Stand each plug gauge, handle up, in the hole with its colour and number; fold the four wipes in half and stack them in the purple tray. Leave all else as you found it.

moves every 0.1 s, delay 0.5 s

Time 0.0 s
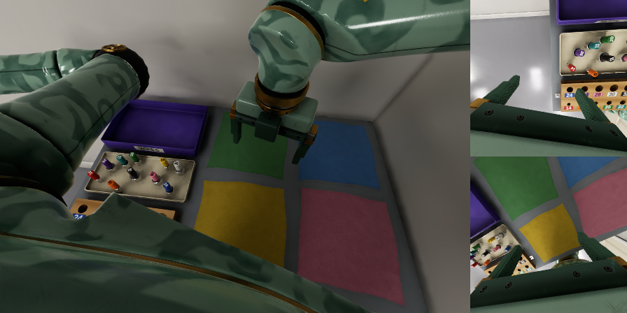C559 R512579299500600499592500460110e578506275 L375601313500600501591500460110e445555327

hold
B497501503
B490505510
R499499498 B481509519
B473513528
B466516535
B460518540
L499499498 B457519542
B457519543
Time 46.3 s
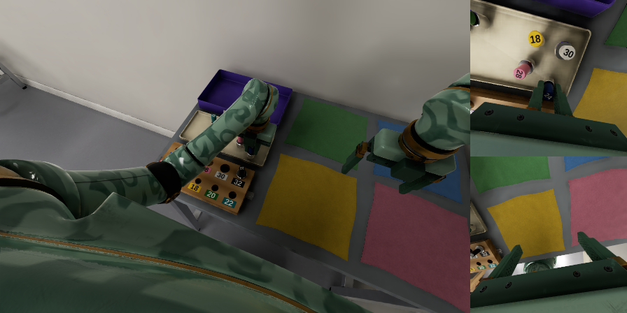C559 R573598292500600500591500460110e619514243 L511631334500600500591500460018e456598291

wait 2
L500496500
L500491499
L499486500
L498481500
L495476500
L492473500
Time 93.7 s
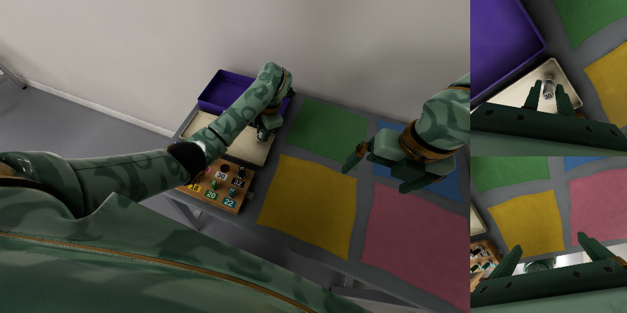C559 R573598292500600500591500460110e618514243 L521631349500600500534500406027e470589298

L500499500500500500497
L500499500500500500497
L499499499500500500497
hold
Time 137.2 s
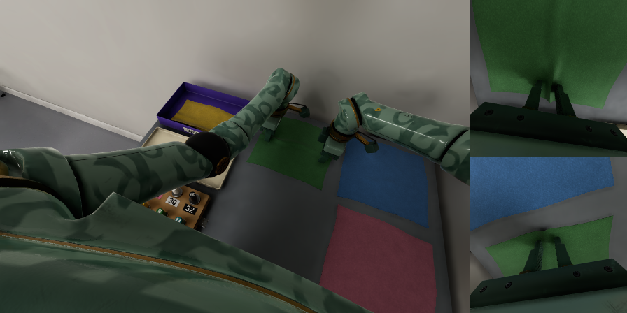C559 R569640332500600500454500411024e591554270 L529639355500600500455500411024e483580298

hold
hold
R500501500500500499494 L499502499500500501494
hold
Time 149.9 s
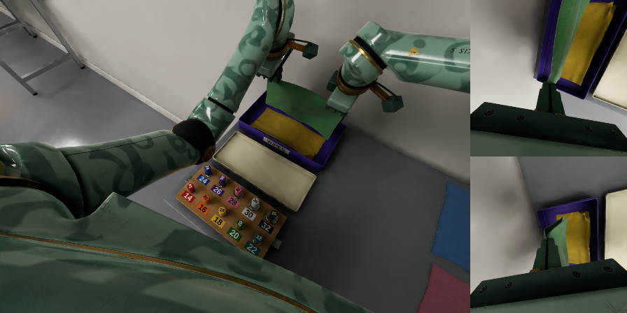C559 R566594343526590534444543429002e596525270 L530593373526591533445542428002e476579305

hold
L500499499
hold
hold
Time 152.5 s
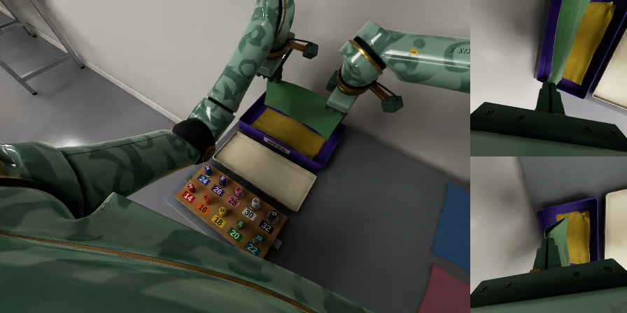C559 R566594343526590534444543429002e596525270 L530593373526591533444542428002e476579305

R505504506502499499500 L504503506502499499500
R506504508502500499500 L505505507502499499500
R506504509502500499500 L506505509502500499500
R506505509 L506505510502500499500
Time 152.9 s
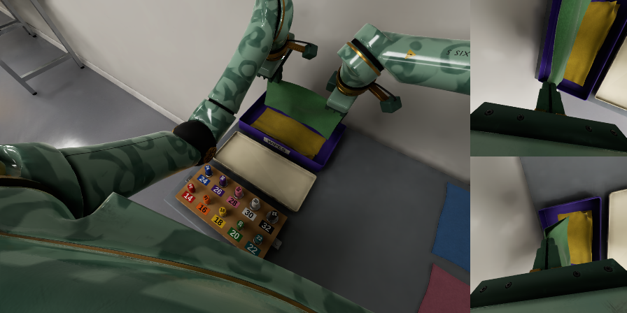C559 R567594345528589535445545429002e595526270 L531594374527590535445544429002e477579304

R506505510501500498500 L506505510502500498500
R506505510502500498500 L506505509502500498500
R506505509 L506505509502500499500
R507505509502500499500 L506505510502500499500
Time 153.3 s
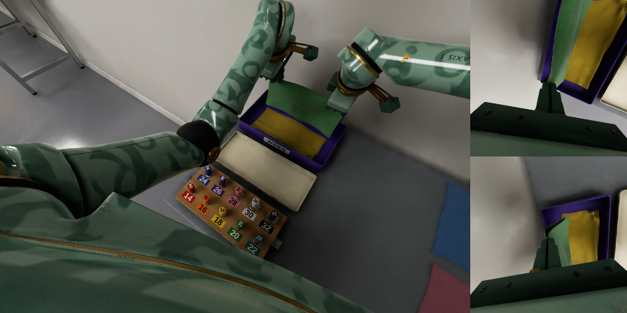C559 R569596348529588538446547430002e595528271 L533596378528589537446546430002e479578303

R507505510502500498500 L506505510502499498500
R507505510502499498500 L506505509502499498500
R506506509 L506506509502500499500
R506507508502500499500 L506507508502500499500
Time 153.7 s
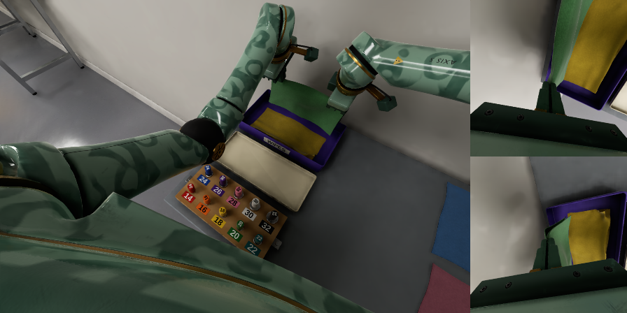C559 R572599352530587539447549431002e593530272 L536599382530587539447549431002e481575304

R506507508502500499500 L505508508502500499500
R504509507502500499500 L504510506502500499500
R503510505502500499500 L503510504502500498500
R502512502 L501511501
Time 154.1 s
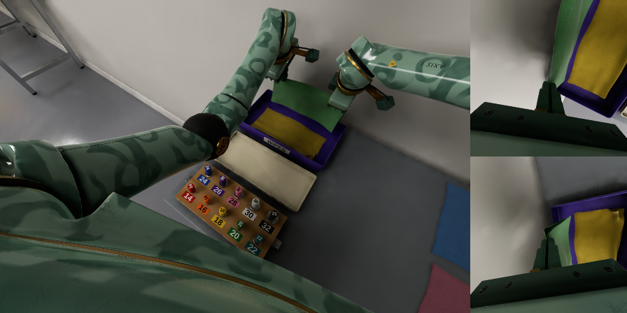C559 R575602357531586541448552432002e591533273 L539602386532586541448552432002e483572305

R500512499 L500512499
R497510496500500499500 L497511496
R495508493 L494509493
R493507490 L493506491e493515492
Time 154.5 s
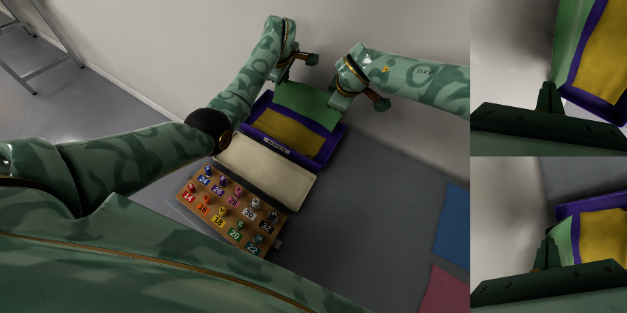C559 R577606360533584543449554433002e589537274 L541606389533584543449554433002e484571305

R492506489 L493505490
R492506489 L492506489
R493505490 L492506490
R493506490498500501500 L492506490499500501500
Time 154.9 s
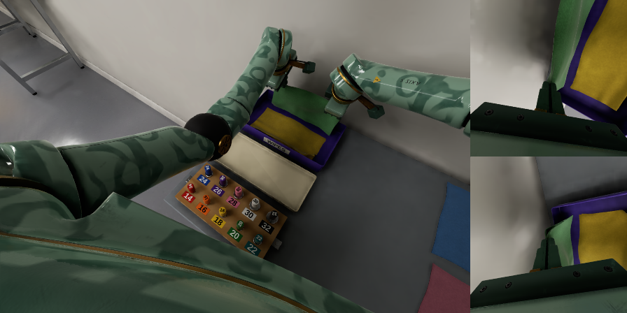C559 R576611359533584543449555433002e589539274 L540611388534584543449555433002e483574303

R492506490497500502500 L493505490498500502500
R492507490497500503500 L493507490497500503500
R493507490497500502500 L493507491497500503500
R494507491497500502500 L493507491497500502500
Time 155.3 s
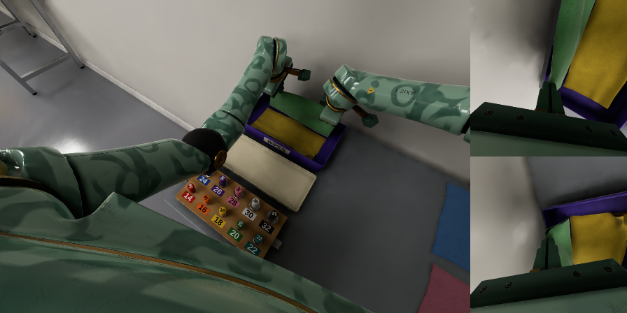C559 R573613354533584543449555433002e590540273 L536613384534584543449555433002e481581299

R493507491497500502500 L493507491497500502500
R493507491497500502500 L493507491497500502500
R493508491497500502500 L493508490497500502500
R493508491497500503500 L494508490497500502500
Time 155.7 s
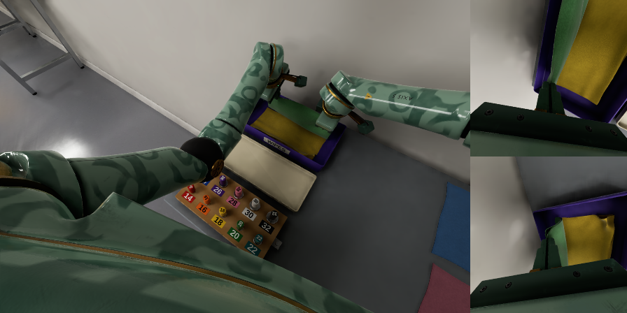C559 R570616350531587540448550431002e591540273 L534616380531586540447550432002e479583297

R493508491497500503500 L494507491497500503500
R494508491497500502500 L493508492497500503500
R494508491497500502500 L493508491497500502500e494504500
R493508491497500502500 L493508491497500502500
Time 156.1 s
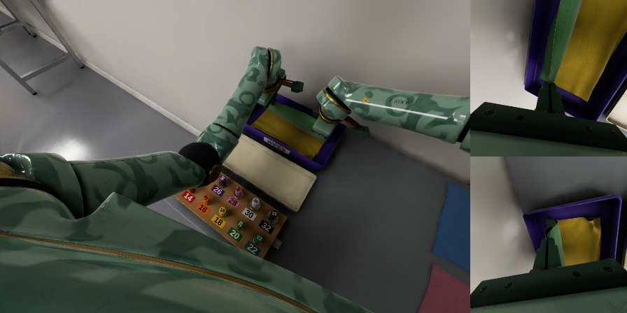C559 R567620347528589536446545429002e591542273 L530620376528589536446546429002e478586295

R493508491497500502500 L493508491497500502500
R494508491497500502500 L494509492497500502500
R494508492497500503500 L494509492496500502500
R494509492497500503500 L494509492496500503500
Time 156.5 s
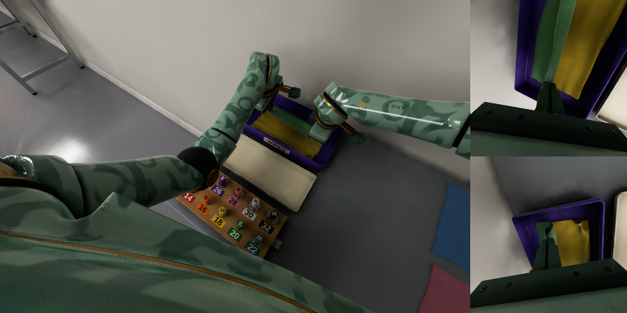C559 R564623343525592532445540427002e591544272 L528623372525591532444541428002e476588294

R494510492497500502500 L494509492497500503500
R495509492497500502500 L495509492497499502500
R495509493497500502500 L495509492497499502500
R495508494497500502500 L495508493497500503500
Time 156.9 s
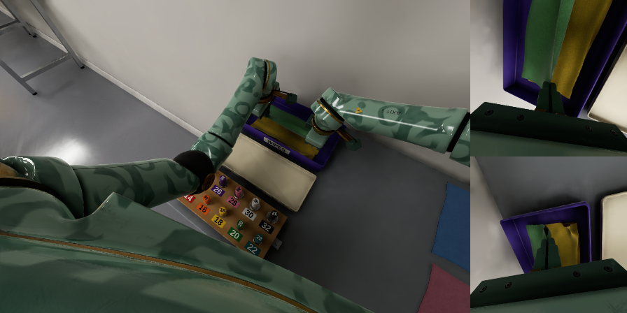C559 R561627340521594528443535426002e591546272 L525627369522593528443536426002e475589293

R495508494497500503500 L495507494497500503500
R496506495497500503500 L496506495497500502500
R497505495497500502500 L497505496497500502500
R498503497 L498503497
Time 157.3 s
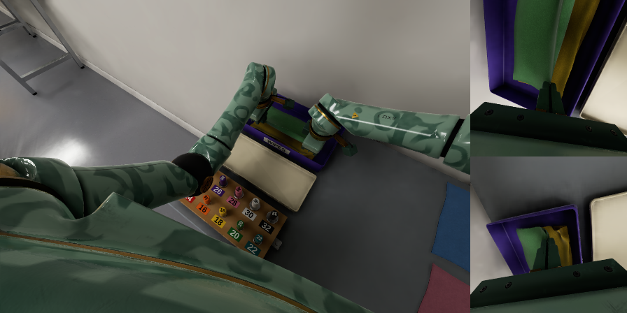C559 R559631336518595524442530424002e590548272 L523631366519595524443530424002e474591292

R499502498 L498502498
R499501498
hold
hold
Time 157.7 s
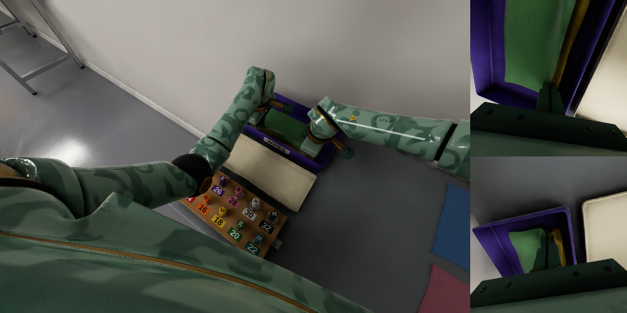C559 R558634334515597519441525423002e590550271 L521634364515597520441525423002e474591292

hold
R500500500500500500514 L500500500500500500514
R501500501
R501499501 L501499501
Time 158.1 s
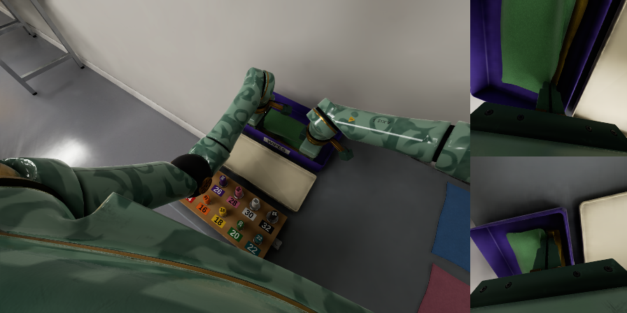C559 R557635334515597519441524423002e589551271 L521635363515597519441524423002e473591292

R501499501
hold
L500499500
R500497499 L500498500
R500495499 L500495500
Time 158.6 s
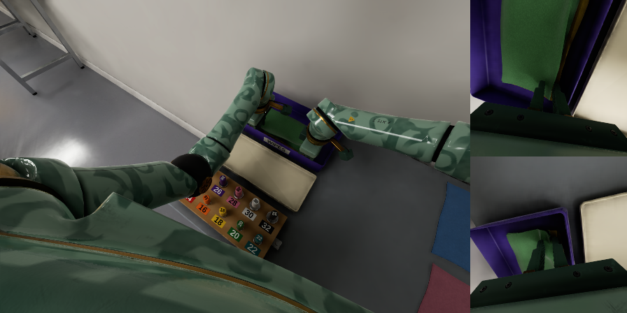C559 R557635334515597519441524423016e589551271 L521635364515597519441524423016e474591292

R500492500 L500492499
R499490500 L500490499
R499487499 L500488499
R499485499 L500485500e496499506
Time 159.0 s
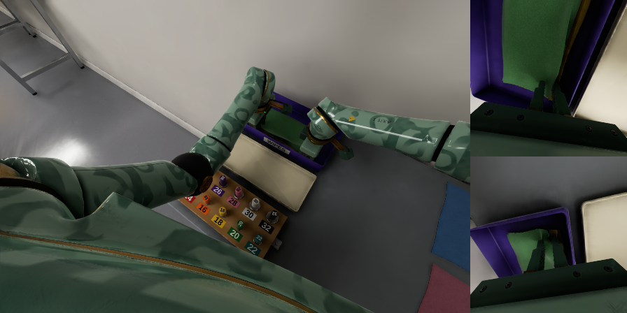C559 R558635334515597519441524423016e589551271 L521635364515597519441524423016e474590293

R500483499 L499482500
R499482499 L499481499
R496482498499502502500 L499482500499503501500
R492482497498504503500 L497483502497505503500
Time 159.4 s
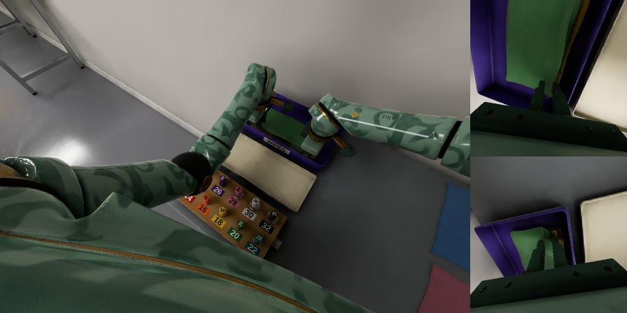C559 R558631334515597519441524423016e591548271 L521631364515597519441524423016e474590293

R487485496497506503500 L493486503496506503500
R483489495496507503506 L489489503496506503506
R479493495496506504500 L486492503496506504500
R477495495496506504505 L485494503496506504505
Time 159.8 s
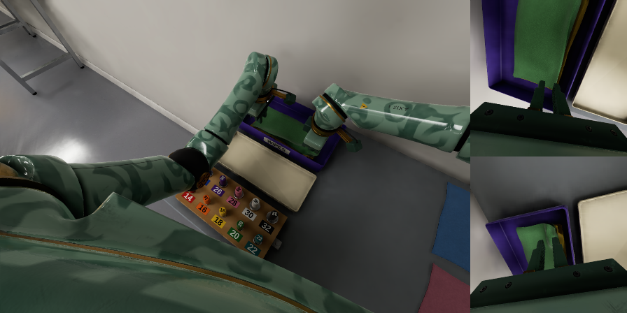C559 R557623334514597519440523423016e592543271 L521623364515597519440524424016e472589296

R477496495496506504500 L486496502497506503500
R477496495497507504506 L485496502497506503506
R477496495497507504500 L485495502496507504500
R478497496497506503506 L486496503496506504505
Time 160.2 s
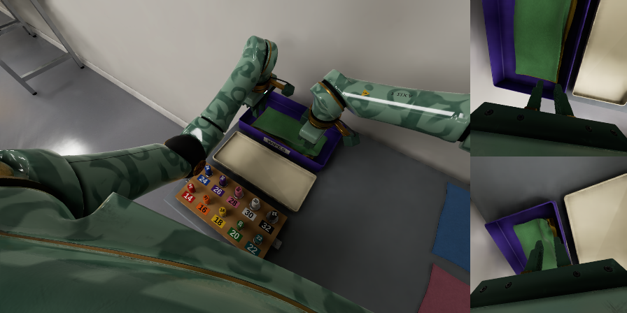C559 R550618332511599513433517428022e590541273 L517618365511599512432516428022e469585302

R479497496497505503500 L487497502496506503500
R481497497497505503505 L488496502497505503506
R484497497497505503500 L489497501498504503500
R487497497498504502506 L492497501498504502506
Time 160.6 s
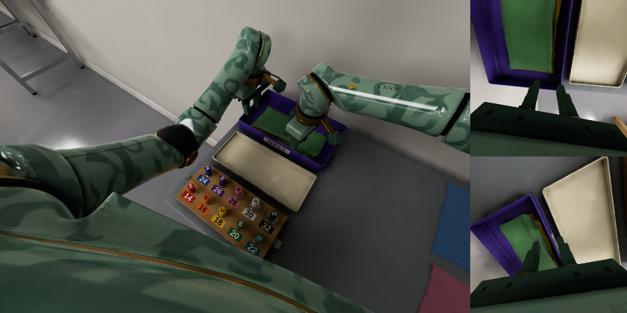C559 R540617330506600507425509434033e585542275 L511617366506600507425509434033e465583307

R490498498499503502500 L494498500498503501500
R493499498499502501500 L496499500499502501500
L498499500
hold
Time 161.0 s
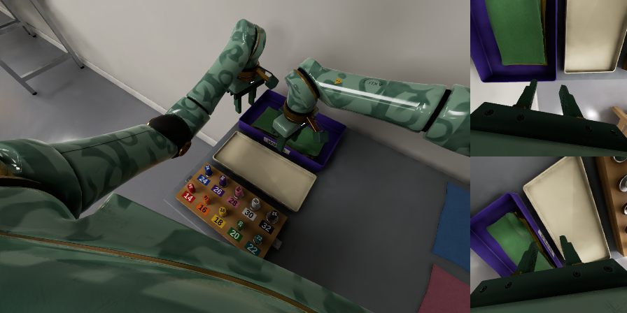C559 R532616329502600502420502440044e581542277 L506616367502600502420502440044e462580310

R500499500
hold
hold
B500500496
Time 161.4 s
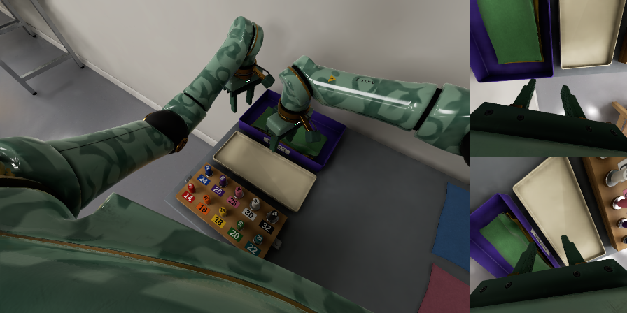C559 R529615328500600500418500443050e579543278 L504615368500600500418500443050e461579312

B499499489
B499499481
B499498473
B499497466
B498497458
B497497451
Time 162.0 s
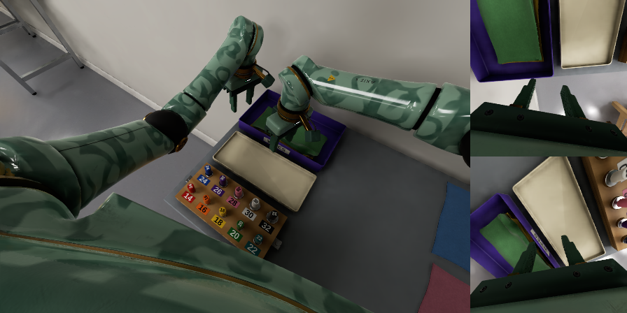C559 R529615328500600500418500443050e579543277 L504615368500600500418500443050e461579312

B497496444
B497496440
B497495433
B496495428
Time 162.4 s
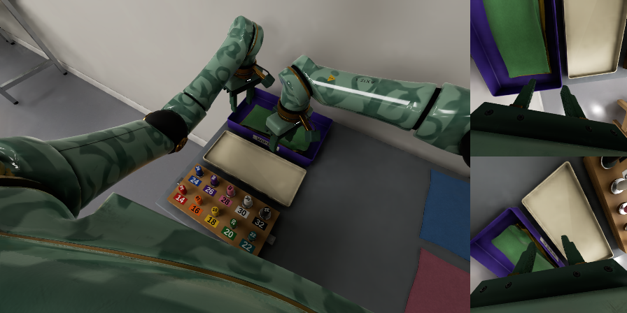C559 R529615328500600500418500443050e580543276 L504615368500600500418500443050e462579312

B496495424
B496495422
B496494419
B496494417
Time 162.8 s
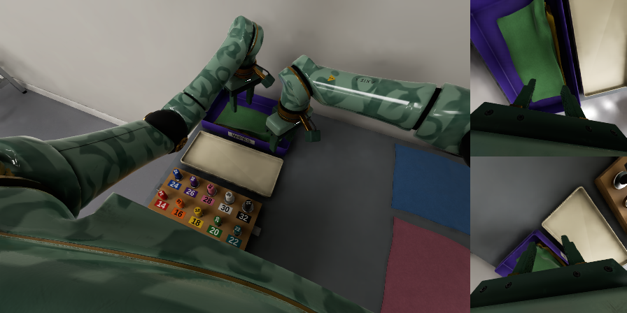C559 R529615328500600500418500443050e581543275 L504615368500600500418500443050e463579312

B496494415
B496494415
B496494416
B495495417
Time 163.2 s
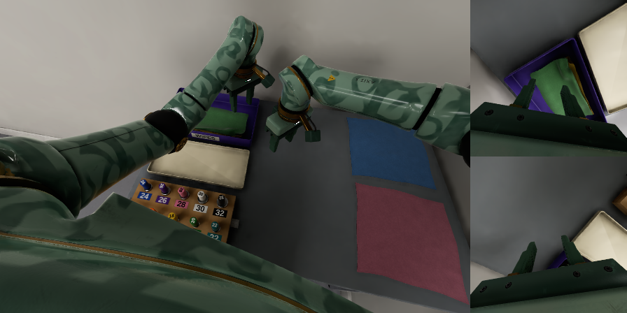C559 R529615328500600500418500443050e581543275 L504615368500600500418500443050e464579312

B495495420
B496494422
B497494425
B497495428
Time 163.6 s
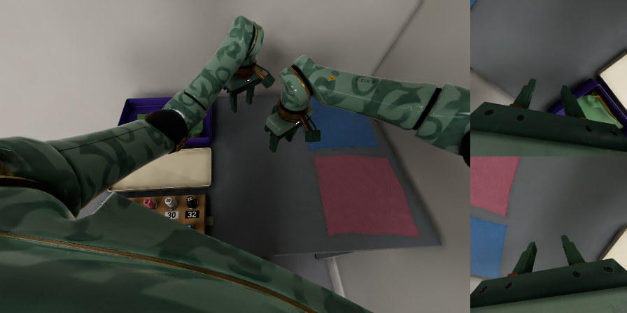C559 R529615328500600500418500443050e581543275 L504615368500600500418500443050e464579312

B497496435
B497496440
B497496446
B497496451
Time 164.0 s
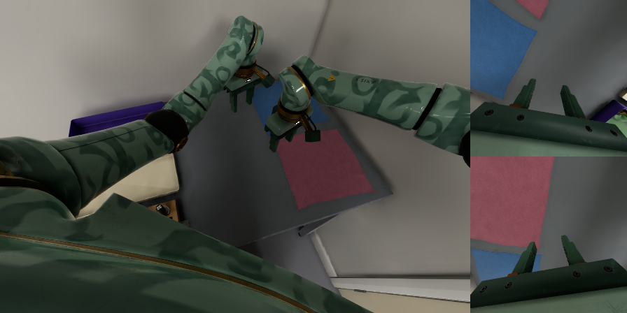C559 R529615328500600500418500443050e581543275 L504615368500600500418500443050e464579312

B498497459
B499498466
B499498474
B499499482
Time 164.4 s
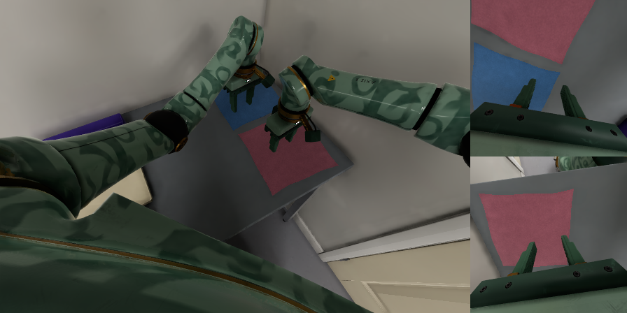C559 R529615328500600500418500443050e580543276 L504615368500600500418500443050e463579312

B499499490
hold
hold
hold
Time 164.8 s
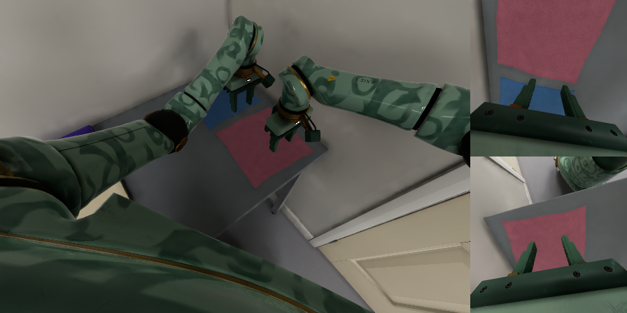C559 R529615328500600500418500443050e579543277 L504615368500600500418500443050e461579312

hold
hold
R500502500 L500502500
R499506500 L500506501
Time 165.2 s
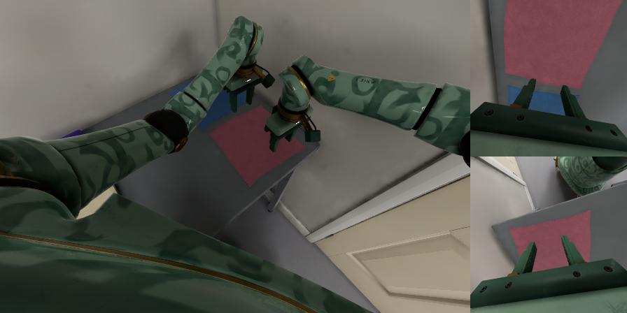C559 R529615328500600500418500443050e579543278 L504615368500600500418500443050e461579312

R499511501 L499511503
R499515501 L499514504500501500500
R500518502500501500500 L499517504
R500519501 L499518504e512503493
R499519501 L500518504
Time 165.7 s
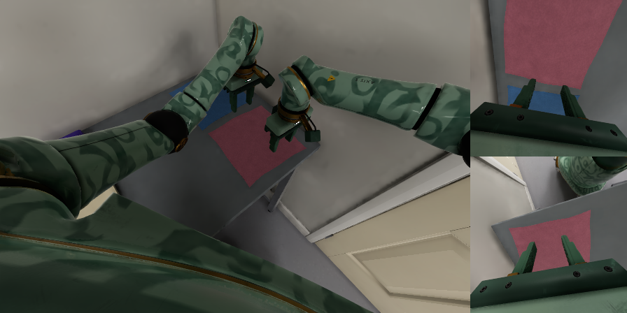C559 R529616328500600500418500443050e578544278 L504616368500600500418500443050e461579311

R499520501 L500518504
R499519501501501500500 L499519504501501500500
R499519501 L499519502
R500518501 L499517501
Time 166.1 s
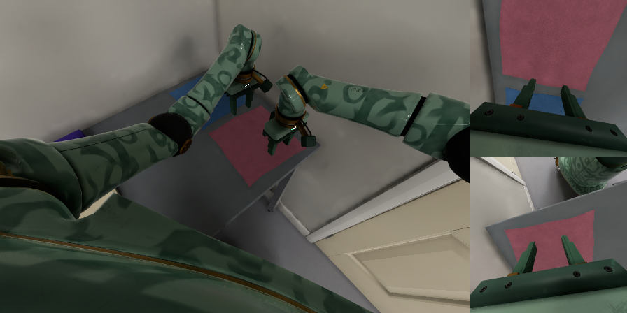C559 R529623329500600499418500443050e576548278 L503623370500600500418500443050e465580309

R500517500 L500516501
R500512499 L500512500
R500508499 L500508500500500500500e506499498
R500505500 L500505500
